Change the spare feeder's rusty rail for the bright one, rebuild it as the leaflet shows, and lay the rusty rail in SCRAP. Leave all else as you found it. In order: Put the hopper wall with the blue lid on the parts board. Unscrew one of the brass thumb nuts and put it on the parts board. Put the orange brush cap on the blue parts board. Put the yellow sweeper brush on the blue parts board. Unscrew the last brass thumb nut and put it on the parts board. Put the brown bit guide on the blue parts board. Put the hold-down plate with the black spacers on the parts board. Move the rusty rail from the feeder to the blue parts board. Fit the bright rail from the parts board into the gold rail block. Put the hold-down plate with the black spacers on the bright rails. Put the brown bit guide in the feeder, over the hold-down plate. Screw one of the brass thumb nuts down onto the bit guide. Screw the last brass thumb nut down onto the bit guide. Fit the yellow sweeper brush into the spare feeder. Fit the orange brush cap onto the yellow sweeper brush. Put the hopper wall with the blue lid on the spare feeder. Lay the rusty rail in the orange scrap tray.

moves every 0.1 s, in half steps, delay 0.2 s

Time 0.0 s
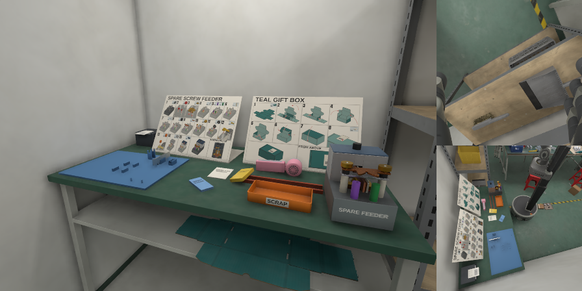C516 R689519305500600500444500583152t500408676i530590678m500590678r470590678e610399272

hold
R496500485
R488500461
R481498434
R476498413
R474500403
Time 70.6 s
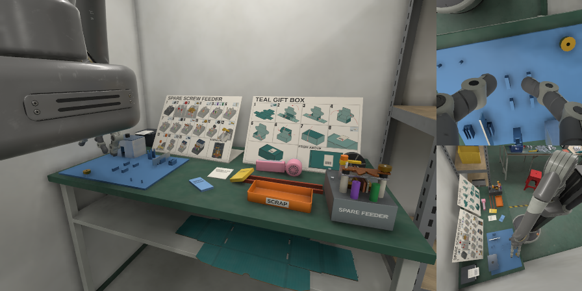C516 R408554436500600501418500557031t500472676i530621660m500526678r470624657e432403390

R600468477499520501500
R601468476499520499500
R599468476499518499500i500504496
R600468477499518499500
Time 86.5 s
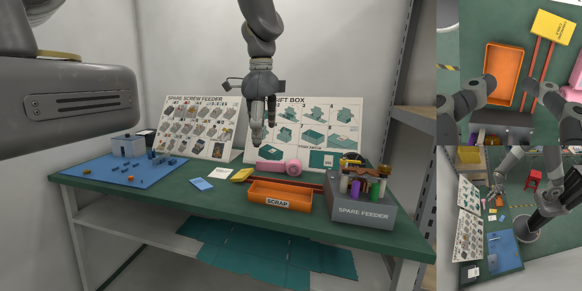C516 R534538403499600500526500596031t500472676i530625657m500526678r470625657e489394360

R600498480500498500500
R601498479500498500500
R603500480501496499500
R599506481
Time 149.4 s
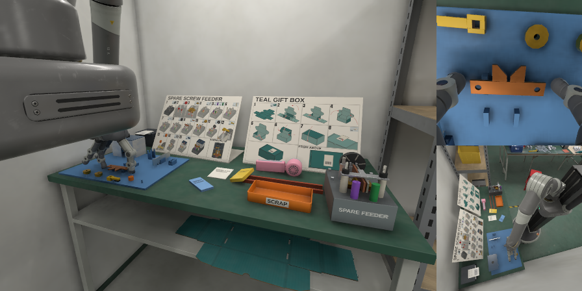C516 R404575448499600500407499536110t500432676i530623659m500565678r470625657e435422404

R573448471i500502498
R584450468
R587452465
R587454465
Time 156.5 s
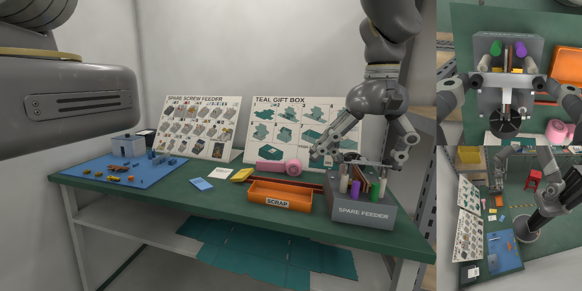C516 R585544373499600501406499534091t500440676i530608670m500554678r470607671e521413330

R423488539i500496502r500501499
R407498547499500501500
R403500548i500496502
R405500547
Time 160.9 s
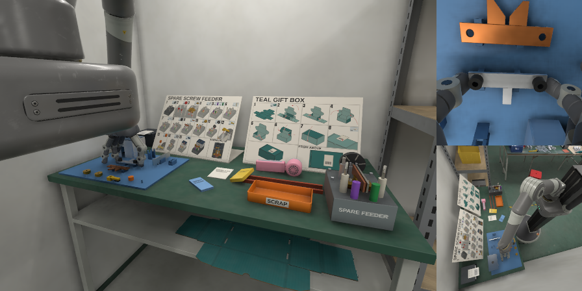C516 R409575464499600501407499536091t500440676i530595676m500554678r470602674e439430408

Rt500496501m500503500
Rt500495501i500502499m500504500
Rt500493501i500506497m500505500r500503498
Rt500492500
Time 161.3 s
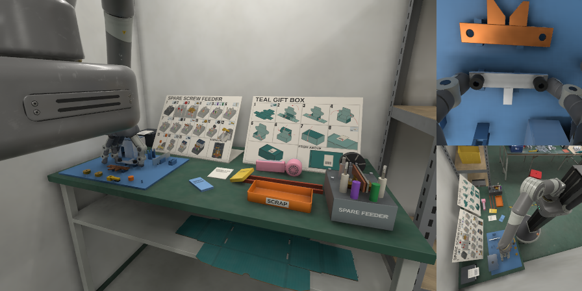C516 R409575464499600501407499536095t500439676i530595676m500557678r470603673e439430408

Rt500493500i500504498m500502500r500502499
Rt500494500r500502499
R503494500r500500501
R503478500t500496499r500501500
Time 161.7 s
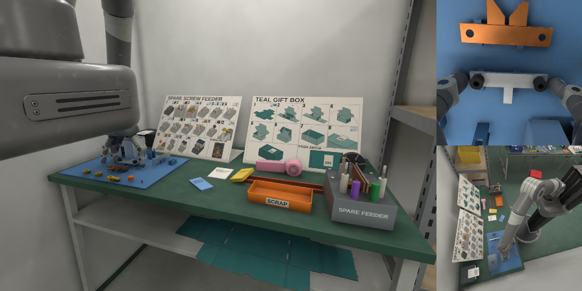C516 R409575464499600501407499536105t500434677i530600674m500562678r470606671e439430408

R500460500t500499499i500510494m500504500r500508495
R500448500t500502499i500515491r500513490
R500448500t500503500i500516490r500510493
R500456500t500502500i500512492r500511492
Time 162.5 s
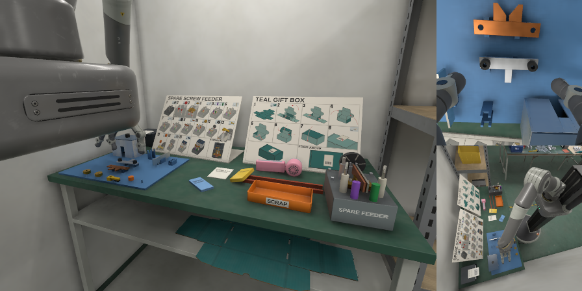C516 R409561464499600501407498536110t500432676i530620661m500565678r470621660e442420403

Rr500504496
Rt500498500i500503497m500502500
Rt500492501m500508501
Rt500485502m500516501
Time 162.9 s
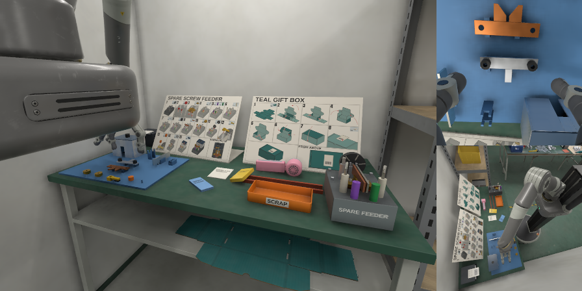C516 R409561464499600501407498536109t500433676i530621660m500565678r470624658e441420403

Rt500482501m500521500
Rt500484500m500517499
hold
Rt500493498
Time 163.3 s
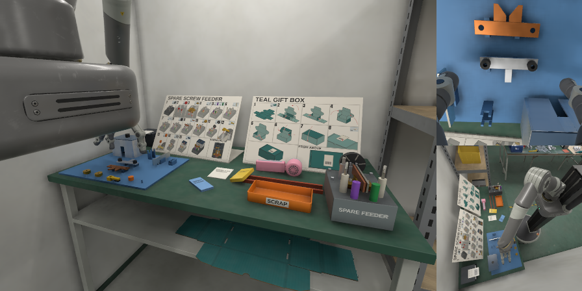C516 R409561464499600501407498536144t500417678i530623659m500585679r470625657e441420403

hold
Rt500497499
R504494499t500504499i500502498m500495500
R511482494500500497500
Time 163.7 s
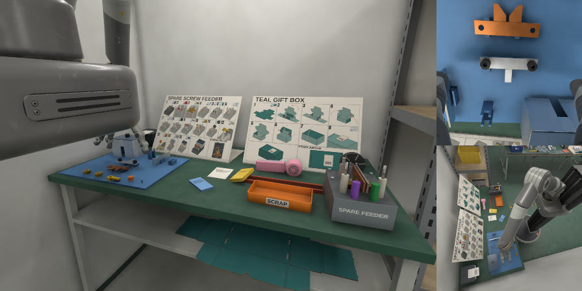C516 R409561464499600501407498536152t500409676i530623659m500591678r470625657e441420403

R528474485m500495500
R548474477499500499500t500504500m500496500
R565474471t500504500m500495500
R573474468t500504500m500496500
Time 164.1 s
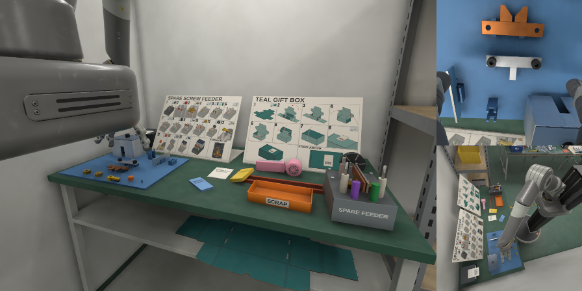C516 R412558463500600501407500536149t500413676i530622659m500585678r470625657e443417401

R573474465t500503500m500496500
R572474466t500503500m500496500
R572474466m500496500
R573474468t500503500m500496500
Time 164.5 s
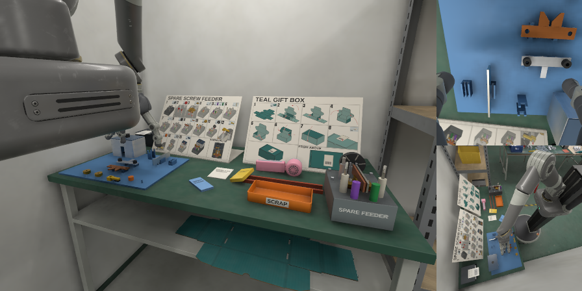C516 R427552455500600501407500536139t500418676i530622660m500580678r470625657e452409395

R573474468t500503500m500496500
R572474466t500503500m500496500
R573476465t500503500m500496500
R573478465499500499500t500503500m500496500
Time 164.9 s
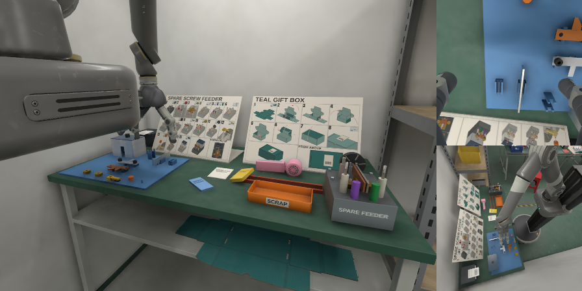C516 R445545447500600501407500536129t500422676i530622660m500574678r470625657e462400384

R574484466497500497500t500503500m500496500
R574490466497500494500t500503500m500496500
R574496466497500492500t500503500m500496500
R573500465496500493500t500503500m500496500
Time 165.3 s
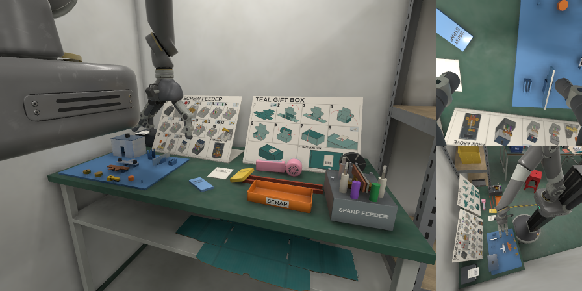C516 R462541439501600500407501535121t500425676i530622660m500569678r470625657e469395376

R574500466497500492500t500503500m500496500
R576500465497500492500t500504500m500496500
R576500465497500492500m500496500
R574500466497500492500t500504500m500496500
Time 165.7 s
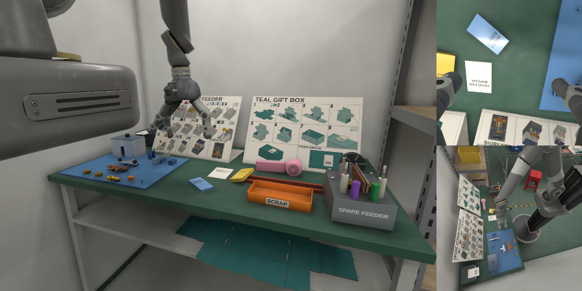C516 R478541431507600498407507535114t500428677i530622660m500565678r470625657e472393372

R576500465496500490500t500504500m500496500
R576500465496500490500t500504500m500496500
R576502465497500492500t500504500m500495500
R574502466497500492500t500504500m500495500
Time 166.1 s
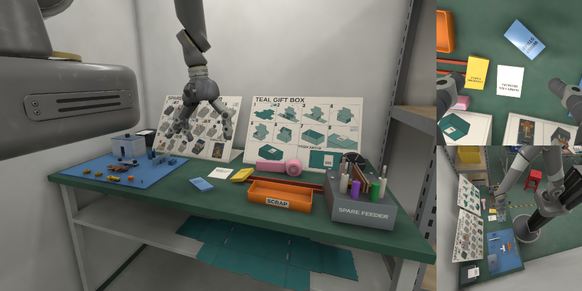C516 R495541423513599495407514534105t500432676i530622660m500560678r470625657e475392369

R576500465497500492500t500504500m500495500
R574500466497500492500t500504500m500495500
R574500466497500492500t500504500m500495500
R576500465497500492500t500504500m500495500
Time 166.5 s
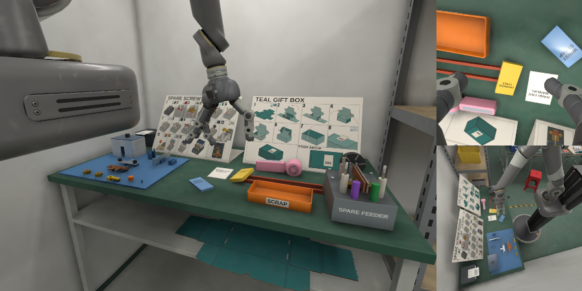C516 R510541416518598493408519534097t500436676i530622660m500556678r470625657e478392367

R574500463497500492500t500504500m500495500
R574500463498500490500t500504500m500495500
R574502466498500490500t500504500m500495498
R574502466496500490500t500504500m500495496
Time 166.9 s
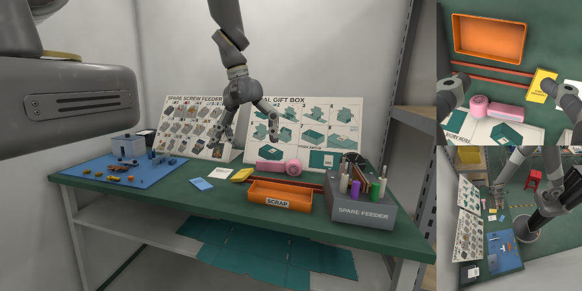C516 R529541407524597491409526533086t500440676i530622660m500549678r470625657e483393365

R576500465496500490500t500504500m500494493
R576500465497500492500t500504499m500495492
R576500465497500492500t500504500m500496493
R574500466497500492500t500504500m500496493
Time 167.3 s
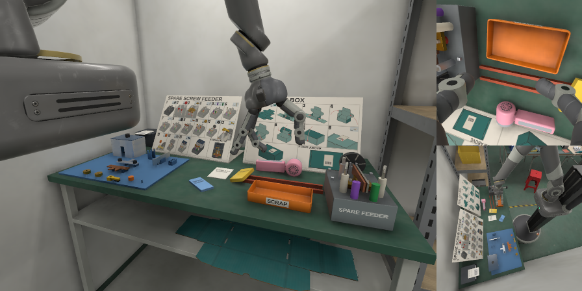C516 R546542399531595489411533532075t500444676i530622660m500542673r470625657e488396364

R573502465498500490500t500505500m500496493
R574500463498500490500t500505499m500496493
R574500463497500492500t500505497m500496495
R574500466497498492500t500505495m500496497
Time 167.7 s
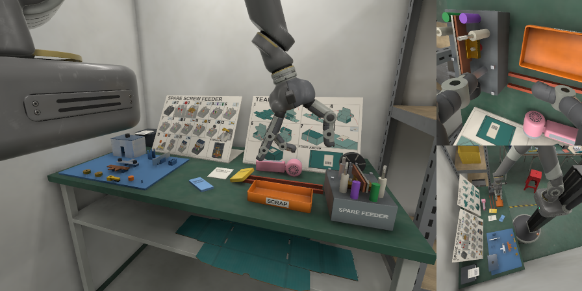C516 R561542392535593487413538532066t500448676i530622660m500537665r470625657e492398363

R573502468497498492500t500505493m500496499
R570506468497500492500t500504493m500495500
R558518472498500493500t500506491m500495500
R534534485500500494500t500506490m500495500
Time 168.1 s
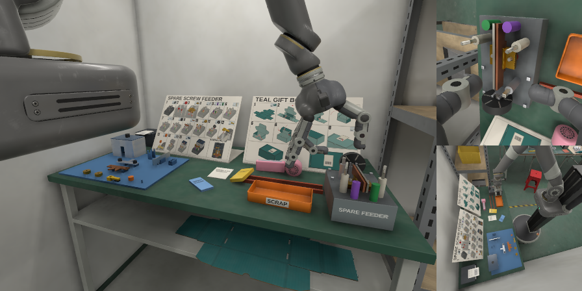C516 R577542384541590485415543530054t500455672i530622660m500532660r470625657e498402362

R514540494t500505491m500495500
R503534500t500503494m500495500
R500522500t500503498m500495500
R500510500t500503500m500495500
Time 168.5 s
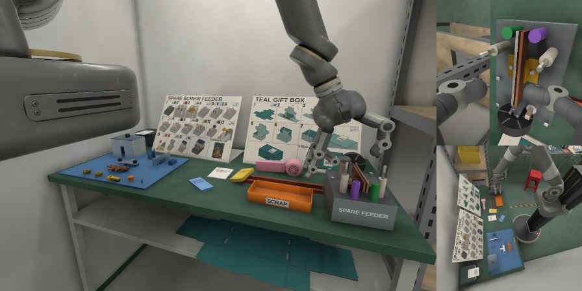C516 R586550380544588484417547530039t500463659i530622660m500525660r470625657e503409366

Rt500503501m500495500
Rt500503500m500495500
Rt500507500m500495500
Rt500507500m500495500
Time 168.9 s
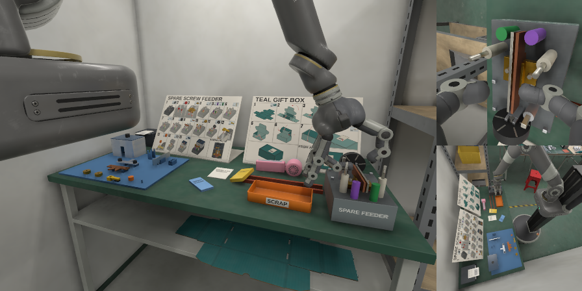C516 R586552380544588484417547530031t500466658i530622660m500520660r470625657e503410367

Rt500507500m500495500
Rt500506500
Rt500505500
Rt500505500
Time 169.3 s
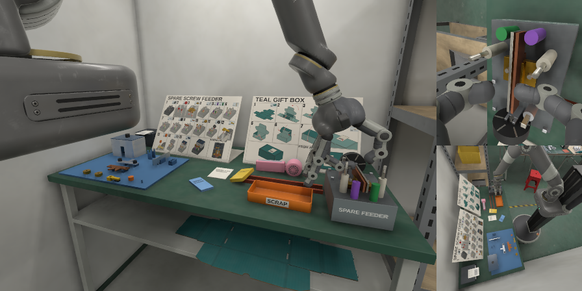C516 R586552380544588484417547530018t500473658i530622660m500514660r470625657e503410367

Rt500506499
Rt500506499
Rt500506499
Rt500505500
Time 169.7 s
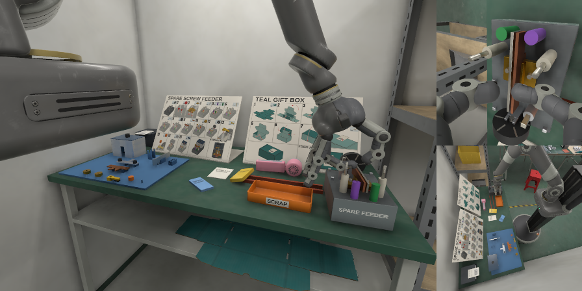C516 R586552380544588484417547530012t500478658i530622660m500513660r470625657e503410367

Rt500500499m500499500
Rt500501499i500501499m500496498r500498502
Rt500499500i500503497m500499500r500500501
Rt500502500i500502498m500498499r500498502
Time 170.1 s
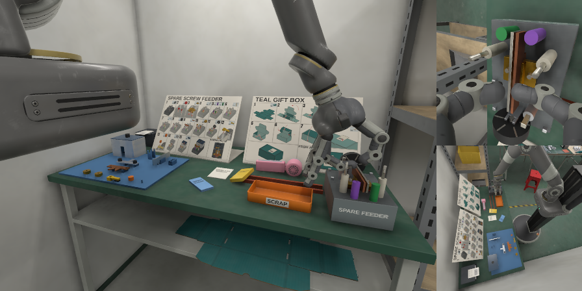C516 R586552380544588484417547530006t500483657i530622660m500512660r470625657e503410367

Rt500504499i500499501m500496498r500494505
R500506500t500501500i500504497m500501500r500500499
R500518500t500502501i500505496m500503502r500505496
R499526501i500504496m500504502r500503497
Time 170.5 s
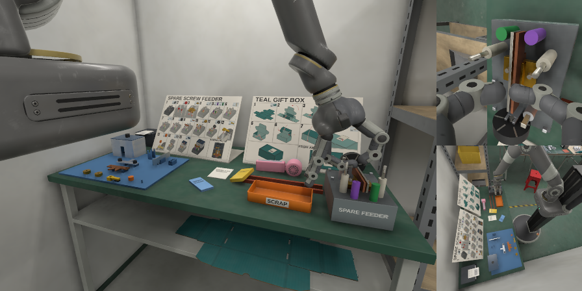C516 R586552380544588484417547530001t500484657i530620661m500509658r470619662e503410367

R500524503r500503497
R500516500r500505496
Rr500509492
hold
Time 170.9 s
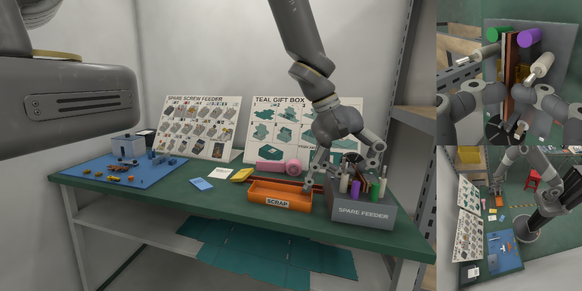C516 R586557380544588484417547530004t500485658i530624657m500512660r470617663e504413370

Rt500499500r500504496
hold
Rt500504500m500495500
Rr500502498
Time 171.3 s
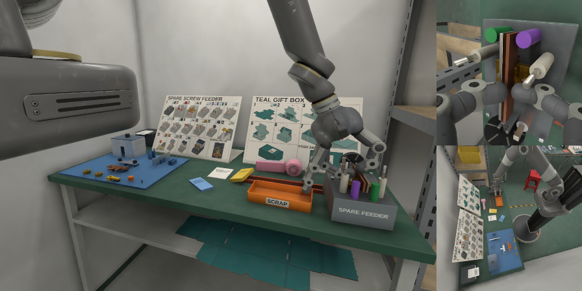C516 R586557380544588484417547530004t500486657i530624657m500512660r470624658e504414370

Rm500495500
Rt500499500m500499499
Rt500503498i500496503m500493495r500501499
Rt500507495i500493506m500487491r500498502
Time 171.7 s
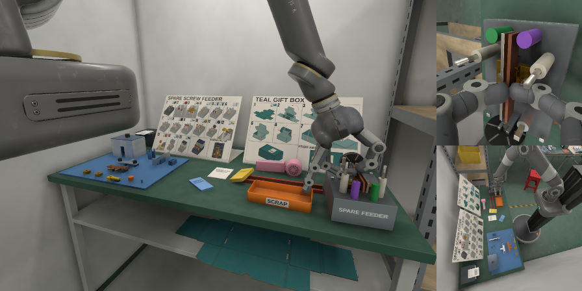C516 R586557380544588484417547530000t500488657i530624657m500509660r470621660e504414370

Rt500510494i500492506m500483489r500494505
Ri500492506r500492506
Rt500511493i500492506m500483489r500492506
Ri500492505r500493505
Ri500492505r500494504
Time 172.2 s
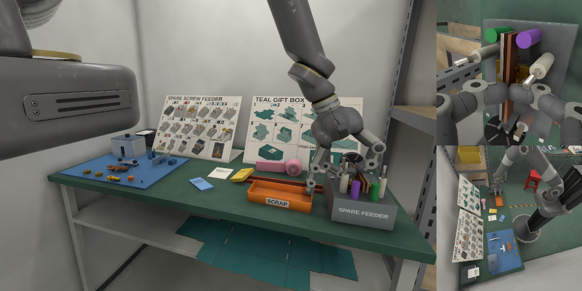C516 R586557380544588484417547530000t500488657i530616663m500508659r470616665e504414370

R500502500500500503500i500492505r500495503
R503502500502500507500i500492505
R504500499504500513500i500492504r500496502
R504498499506500517500i500492504r500496502
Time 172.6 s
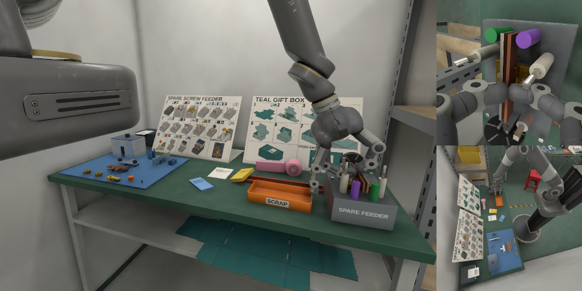C516 R586557380543589484416546530000t500488657i530606670m500508659r470607671e506413368

R504496499507500518500i500493504r500495502
R503496500507500518500r500495502
R503494500509500520500i500497502r500495502
R503494500507500521500r500494503
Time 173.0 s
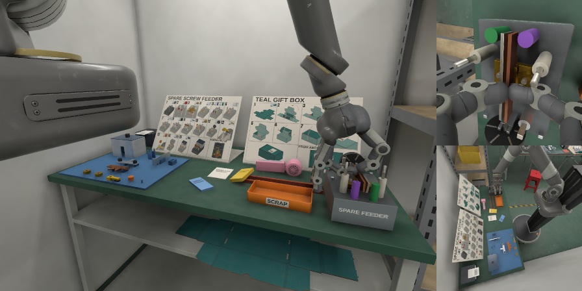C516 R587556379532594488412534532000t500488657i530597675m500508660r470601673e514413354

R501494499507500521500
R501496499509500520500
R503494500507500518500
R503494500506500520500
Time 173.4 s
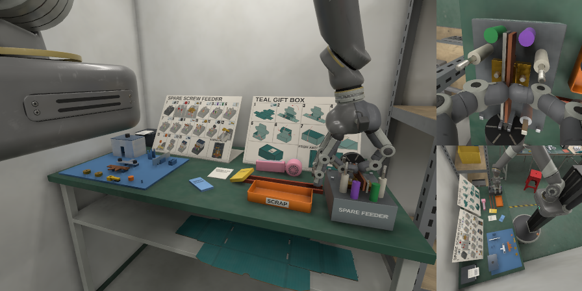C516 R586556380519598493408521533000t500488657i530595676m500508660r470596676e520415345

R501494501507500518500
R501494499507500515500
R501492499504500513500
R500488500
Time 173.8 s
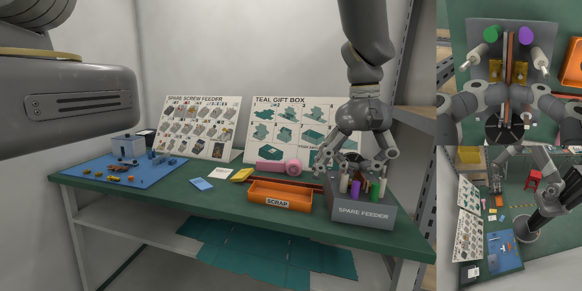C516 R587555380505600498406506534000t500488657i530595676m500508660r470595676e525419337

R499480501
R500466500
R500450500
R497432500
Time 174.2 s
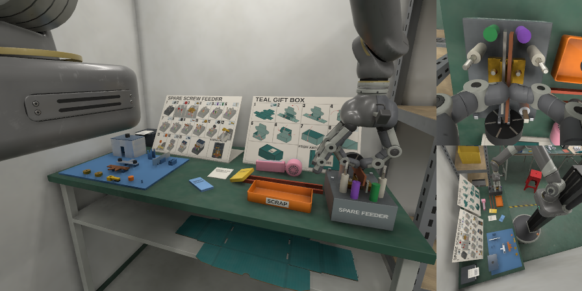C516 R587551380500600500406500534000t500488657i530595676m500508660r470595677e525419334

R478432509499500499500
R435456526499502496500
R402482544498502493500
R385494550497502494500e447450529
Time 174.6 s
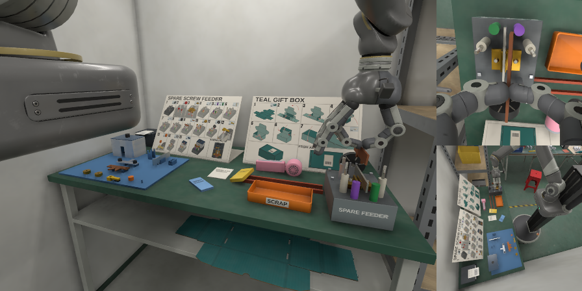C516 R585539380501600500406501534000t500488657i530595676m500508660r470595677e520411333

R379498547496502496500e450456532
R379500544e450462532
R378502546500500500500
R378502546
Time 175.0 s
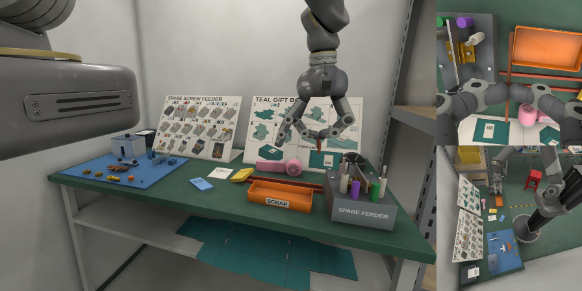C516 R558536392506600498407506536000t500488657i530595676m500508660r470595677e505398341

R379502544
R378502543
R378502543
R379502544
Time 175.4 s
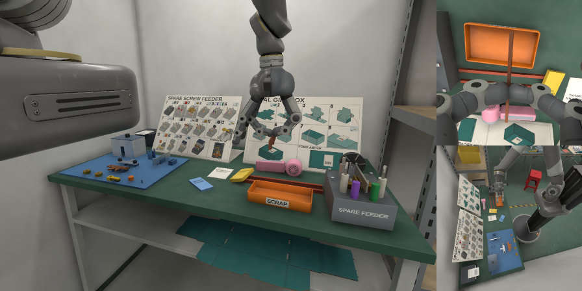C516 R534537401506600498407507536000t500488657i530595676m500508660r470595677e497393347

R379502544
R379500544
R378502543
R378502543
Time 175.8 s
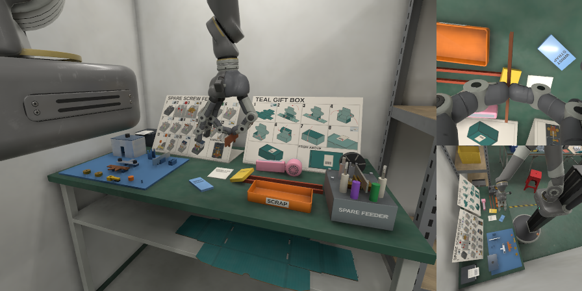C516 R503537413506600498407507536000t500488657i530595676m500508660r470595677e483389357

R380504543
R382512542
R389526540
R397548537
